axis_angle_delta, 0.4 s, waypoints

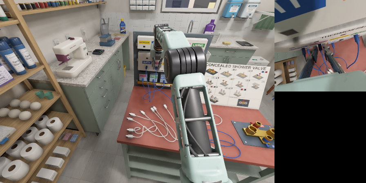R 767 138 240, 42 0 -91, 1 -100 0, 23. Base. Camera 4 149 636, 76 13 -64, 17 -99 0

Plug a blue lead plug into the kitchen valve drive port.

position: -5.5 -2.6 1.3; rotation: -0.26 0.65 0.72 6.7
base: 0.0 0.0 0.0
